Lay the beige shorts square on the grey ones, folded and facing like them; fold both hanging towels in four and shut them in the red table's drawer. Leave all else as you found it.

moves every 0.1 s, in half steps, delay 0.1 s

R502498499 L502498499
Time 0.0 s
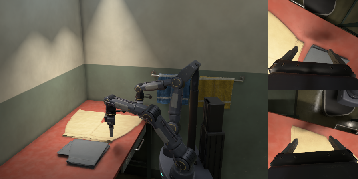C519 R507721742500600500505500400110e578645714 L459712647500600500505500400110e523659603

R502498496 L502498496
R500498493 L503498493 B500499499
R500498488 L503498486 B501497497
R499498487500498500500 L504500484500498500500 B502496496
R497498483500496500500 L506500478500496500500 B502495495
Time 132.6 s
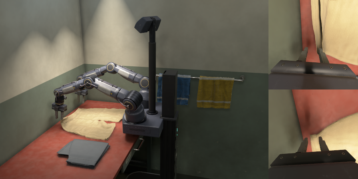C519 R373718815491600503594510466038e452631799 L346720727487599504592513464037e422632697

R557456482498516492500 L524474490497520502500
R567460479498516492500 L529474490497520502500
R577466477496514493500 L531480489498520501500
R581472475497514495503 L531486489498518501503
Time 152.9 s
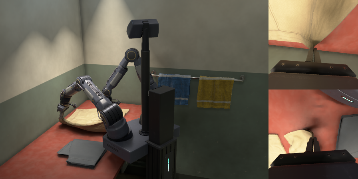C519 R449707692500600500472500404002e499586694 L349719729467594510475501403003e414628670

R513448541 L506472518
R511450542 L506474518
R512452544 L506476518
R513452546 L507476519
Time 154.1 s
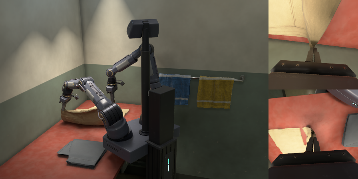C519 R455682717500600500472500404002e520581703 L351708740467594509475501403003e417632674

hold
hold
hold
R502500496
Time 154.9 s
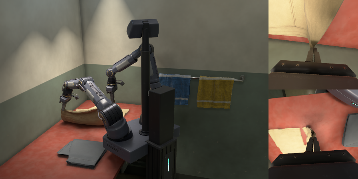C519 R455682716500600500472500404002e520581702 L351708740467594510475501403003e417632674

hold
hold
hold
hold
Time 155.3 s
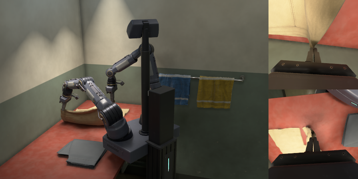C519 R455682716500600500472500404002e520581702 L351708740467594509475501403003e417632674

hold
hold
B502497500
B507489500
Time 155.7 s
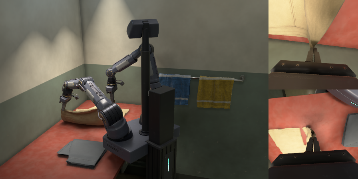C519 R455682716500600500472500404002e520581703 L351708740467594510475501403003e417632674

B515477500
B523465500
B529456501
B533450501
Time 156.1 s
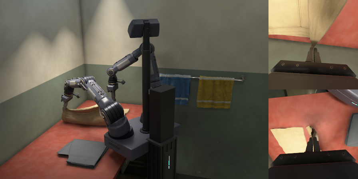C519 R458682729500600500472500404002e523581719 L354708752467594510475501403003e420633690

L503498501 B533450501
B532452500
B530455500
B524464500
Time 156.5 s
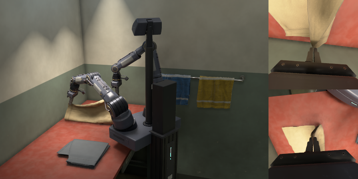C519 R463682754500600500473500404002e529581743 L359708777467594509476501403003e426632714

B516475500
B508488500
hold
hold
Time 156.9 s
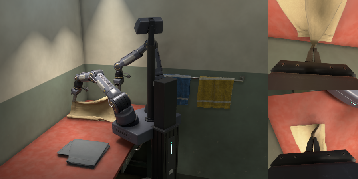C519 R466682765500600500472500404002e531581750 L362708788467594509476501403003e427632722

hold
hold
hold
hold
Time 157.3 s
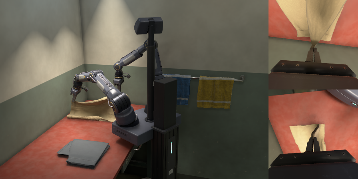C519 R465682764500600500473500404002e530581750 L362708788467594509476501403003e427632722

hold
hold
hold
hold
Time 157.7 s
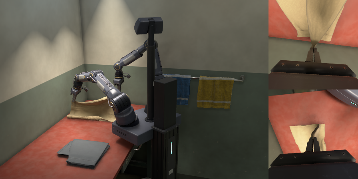C519 R465682764500600500473500404002e530581750 L362708788467594509476501403003e427632722

hold
hold
hold
L502498496
R503498493 L503498493 B502499500
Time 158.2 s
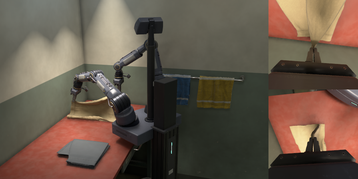C519 R465682764500600500473500404002e530581750 L362708787467594509476501403003e427632722

R506498490 L505498492 B504498501
R504500488 L506498490 B505497501
R505500485 L506498487 B507496501
R509498480 L509498483 B508495501
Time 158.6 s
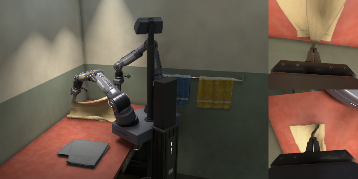C519 R465682764500600500473500404002e530580752 L362708787467594509476501403003e427629723

R510498478500502500500 L509498480500502500500 B510494502
R509498476 L510498478 B511494502
R510498473 L512496477 B512493503
R510498473 L512500477 B512492503
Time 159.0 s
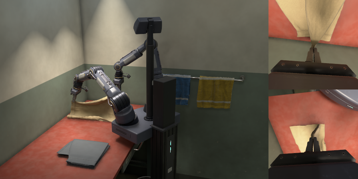C519 R465682764500600500472500404002e530580756 L361708787467594510475501403003e427623725

R512498470 L512498474 B513492503
R514498468500502500500 L514498473 B514492502
R512498470 L511498472500502500500 B514492502
R512500470 L511498472 B514492503
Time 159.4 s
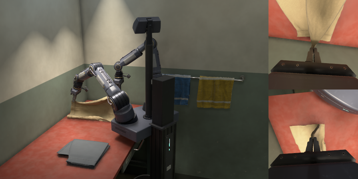C519 R465682764500600500472500404002e530579761 L362708787467594509476501403003e426618728

R511500468 L512496474 B514492503
R512498470 L512498474 B514491503
R511498472500502500500 L512498477500502500500 B513492502
R511498472 L513498476 B513492503
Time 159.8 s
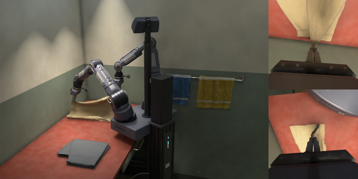C519 R465682764500600500473500404002e530578766 L361708787467594509476501403003e426613731

R510498473 L512498477 B512493502
R509498476 L508498479 B511494502
R508498479 L508498481 B509495502
R508500481 L507498484 B508495502
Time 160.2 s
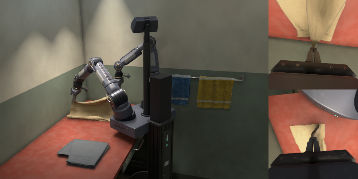C519 R465682764500600500473500404002e529578770 L361708788467594509476501403003e425610733

R508500486 L506498487 B506496501
R506498490500502500500 L507498491 B505497501
R503498493 L503498493 B503498501
R501498495
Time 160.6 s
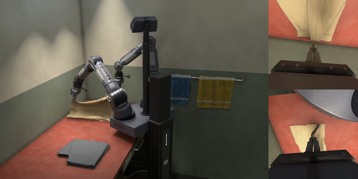C519 R465682764500600500472500404002e529578772 L361708788467594509476501403003e425608734

R502500496 L502498496
hold
hold
hold
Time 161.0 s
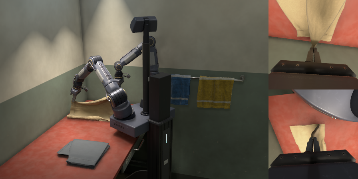C519 R465682764500600500472500404002e528578772 L361708787467594509476501403003e425608734

hold
R503500501
R506504510498500501500 L505502504
R509512523497500502500 L506506510497500499500
R513520537492500502500 L510512517495500499500
R517528548489500502500 L511516522495500499500
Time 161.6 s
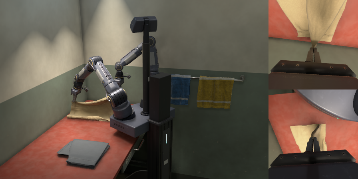C519 R466685768499600497473497404002e529578774 L362709789468594507476500403003e425610737

R517532553490500503500 L511518522495500499500
R516534551490500503500 L510518520495500499500
R517536548490500503500 L510518520493500497500
R515538545489500504500 L508518521493500497500
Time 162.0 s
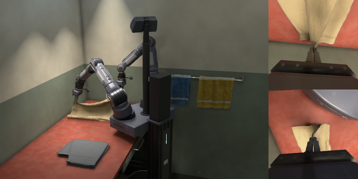C519 R470692780497599490473489404002e528580780 L364713794469595503476496403003e425616742

R514540543489500504500 L508520516495498499500
R513542541489500504500 L506522515493498500500
R513544541488500503500 L506522515493500500500
R512546539488500503500 L505522516493500500500
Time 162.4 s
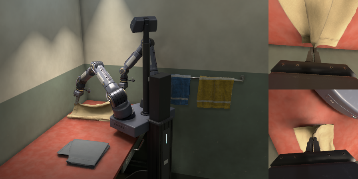C519 R472702789495598480473480406002e524583789 L366719798470596498477491403003e425623747

R510548536490500503500 L504524514493498500500
R511550533490500503500 L504524511491498501500
R510552529489500504500 L505524509
R509554527488500503500 L505524509494500501500
